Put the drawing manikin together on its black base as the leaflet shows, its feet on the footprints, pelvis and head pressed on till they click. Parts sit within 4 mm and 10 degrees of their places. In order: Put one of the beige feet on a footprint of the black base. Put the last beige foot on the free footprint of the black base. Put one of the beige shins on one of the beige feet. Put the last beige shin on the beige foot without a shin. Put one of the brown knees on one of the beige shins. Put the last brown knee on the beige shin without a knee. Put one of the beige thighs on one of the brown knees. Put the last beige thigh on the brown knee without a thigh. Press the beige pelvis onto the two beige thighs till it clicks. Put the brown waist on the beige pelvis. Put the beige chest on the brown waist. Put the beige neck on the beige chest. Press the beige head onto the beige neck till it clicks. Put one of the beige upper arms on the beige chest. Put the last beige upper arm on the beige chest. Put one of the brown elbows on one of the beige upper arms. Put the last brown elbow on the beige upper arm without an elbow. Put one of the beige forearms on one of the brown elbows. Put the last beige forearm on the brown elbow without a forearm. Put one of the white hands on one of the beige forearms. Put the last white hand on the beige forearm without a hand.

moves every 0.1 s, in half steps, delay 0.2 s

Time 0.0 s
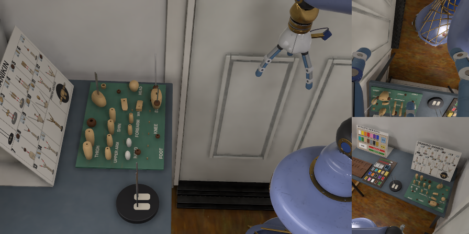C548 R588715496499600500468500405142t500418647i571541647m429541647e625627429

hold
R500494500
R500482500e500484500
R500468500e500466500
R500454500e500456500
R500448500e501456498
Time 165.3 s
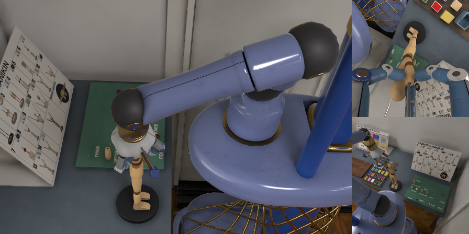C548 R485708411498595532400498499022t500480632i516509632m484509632e562621404

R500430476
R498412471
R492404474e499492511
R482408487498498499500e487492509
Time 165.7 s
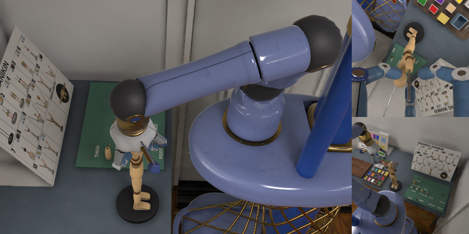C548 R485695407498595532400498499032t500476632i520511632m479512632e563619407

R461450526495494497500
R444500564492490494500
R438532582489490495500
R441544581491492496500
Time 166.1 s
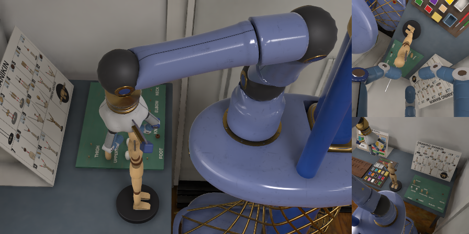C548 R478684411498596528400500495032t500475632i521512632m479512633e558616411

R445550581492492498500
R447556581492490498500e442506511
R453564578490490498500
R462574573490490498500
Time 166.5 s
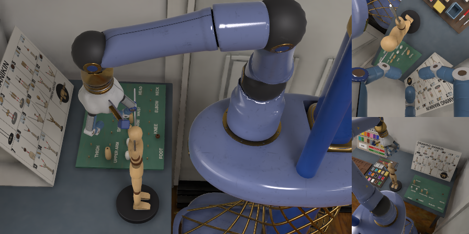C548 R465694427500598522401503489032t500475632i521512632m479512633e545616414

R474584565489490499500
R485592557489490499500
R493596549490490498500e446518508
R499600546490490498500e444522507
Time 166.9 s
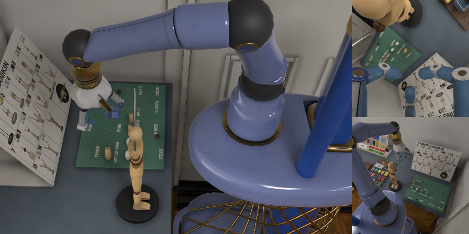C548 R459712441501599515402504481032t500475632i521512632m479512633e532618417

R502602543490490498500e441524514
R504602544490490498500e437528522
R502602543490490498500e433532526
R502602543490490498500e430536532
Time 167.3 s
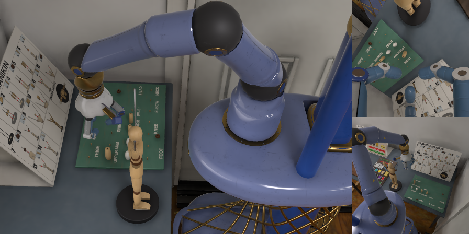C548 R459733450504600508404506474032t500475632i521512632m479512633e519624419

R504602544490490498500e427540539
R503600541489490499500e429546544
R503594537489490499500
R503584532492492498500
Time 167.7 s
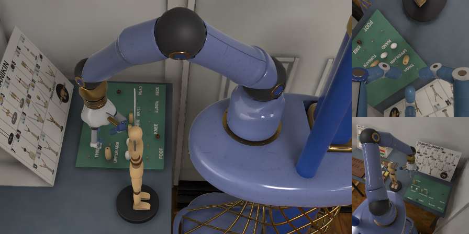C548 R459755459506600501406506467032t500475632i521512632m479512633e503633427

R501566522496494500500
R501548512497498501500
R502524505
hold
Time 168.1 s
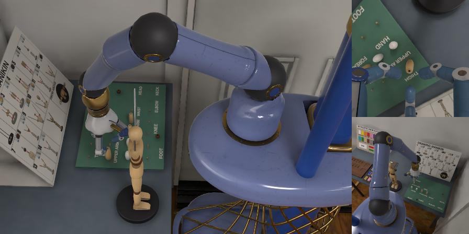C548 R460770463507600498407506463032t500475632i521512632m479512633e494642434

R500500500
hold
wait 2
Re499508482
Re500520462
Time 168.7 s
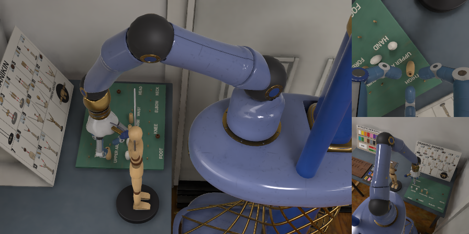C548 R460771463506600497407505463032t500475632i521512632m479512633e493642434

Re501530450
Re503532446
R500498500e502532453
hold
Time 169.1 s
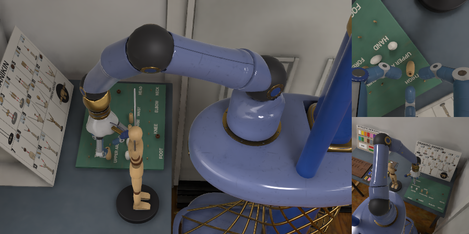C548 R460771463507600497407505463032t500475632i521512632m479512633e494648425

hold
hold
R499516502t500506500i496498500m504498500
R499532502
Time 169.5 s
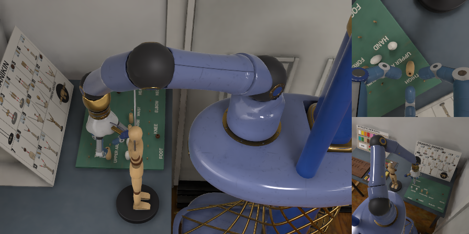C548 R460770463507600497407505463032t500475632i521512632m479512633e494650422

R499534502m504498500
R500526500t500503500i496498500m504498500
R502514501502500501500t500503500i496498500m504498500
R502506501m504498500
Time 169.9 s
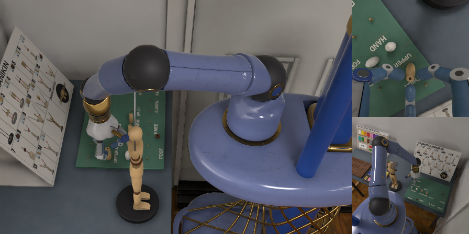C548 R459776464507600497407505463023t500481632i517510632m483510633e491654423

Rt500503500i496498500m504498500
Rt500504500i496498500m504497500
Rt500504500i496498500m504497500
Rt500499500i499500500m501499499
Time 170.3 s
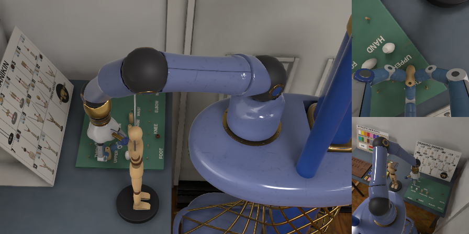C548 R460778464507600498407505463014t500484632i513508632m487508633e491654423

Rt500502498i496497497m505498496
Rt500505495i492495493m508495493
Rt500508495i490494492m510494492
hold
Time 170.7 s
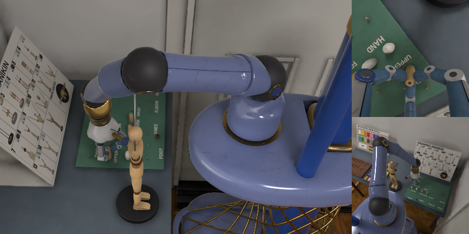C548 R460777464506600498407505463012t500485632i512507632m488507632e491654423

R500496500t500507496
R500482500
R500462500e515480491
R500436500e526464488
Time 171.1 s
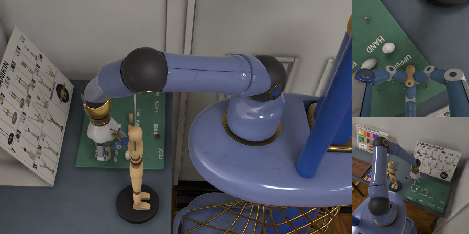C548 R459777464506600498407505463012t500486632i512507632m488507632e492653423

R500418500e534452489
R502404501e539444492
R500396500e545442492
R501392498e546444495
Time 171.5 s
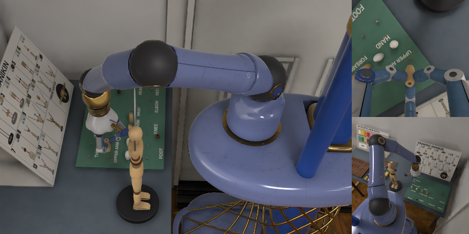C548 R460763464506600498407505463012t500486632i512507632m488507632e499643421

R501392498499500497500e547448498
R501392498e548450500
R503392499e550454501
R510392493498502499500e554454503
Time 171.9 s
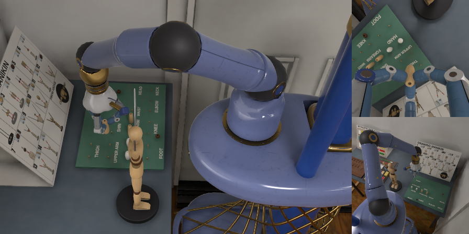C548 R460740464506600498407505463012t500486632i512507632m488507632e509631420

R518394489496504498500
R525398483489510495500
R533402482483514494500
R539404478480516495500e557456529
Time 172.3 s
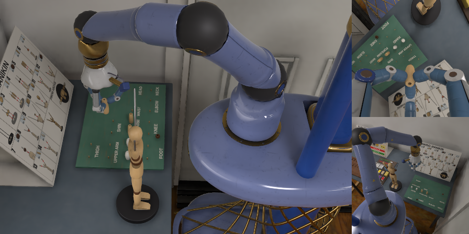C548 R462717462506600496407504465012t500486632i512507632m488507632e521621423

R544406472478518494500e563460527
R547408469479518493500e565462530
R546408471479516493500e569464536
R546410471480516495500e567468535
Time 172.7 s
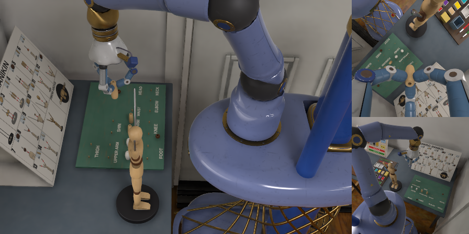C548 R471697456507598481403503476012t500486632i512507632m488507632e535612429

R543418474480514495500e559478525
R534436478485512495500e541488512
R523456484489508495500
R513476491
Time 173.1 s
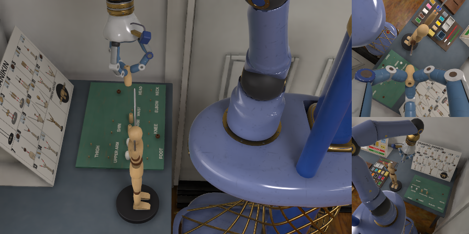C548 R480679451507594468401503486012t500486632i512507632m488507632e548607434

hold
hold
R500500500498500499500
hold
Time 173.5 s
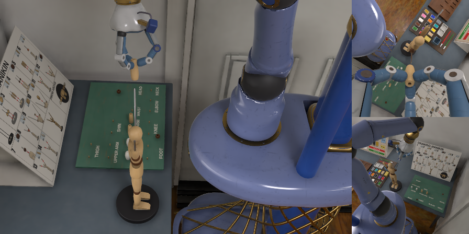C548 R482675449508593465401504489012t500486632i512507632m488507632e549607434

hold
R500512496502502505500
R502522492504504511500
R502526490
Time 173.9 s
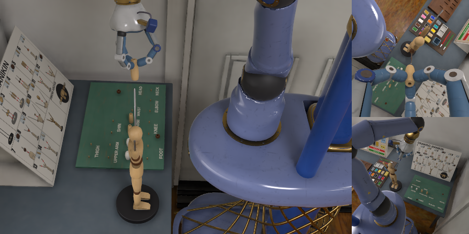C548 R482675449507593464401504489012t500486632i512507632m488507632e550607433

R502524492
R499522493
R500524491
R500538485
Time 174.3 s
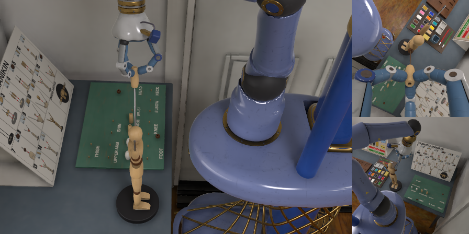C548 R483681447503594465400500490012t500486632i512507632m488507632e551608429

R501554478
R502564477
R503568475t500506496i490493492m510495493
R502568477
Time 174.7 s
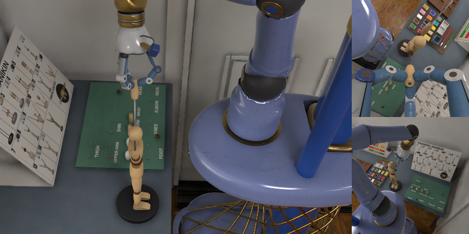C548 R483690444503594465400500490012t500486632i512507632m488507632e549608429

R502564477
R500552480
R500536487
R500516496
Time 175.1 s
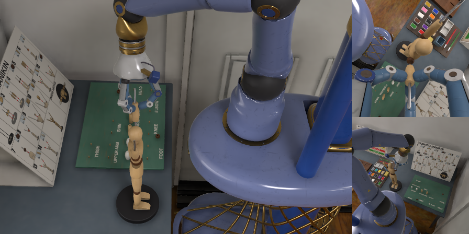C548 R483704438503594465400500490012t500486632i512507632m488507632e546609428

hold
R500500500
R500500500499500502500
hold
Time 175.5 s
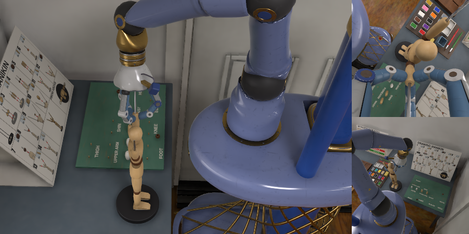C548 R483708437503594465400500491012t500486632i512507632m488507632e545609428

hold
R501500498t500505497i492495494m507496495
R501502498t500502499i497498498m503499498
Rt500499500i501500500m499500500
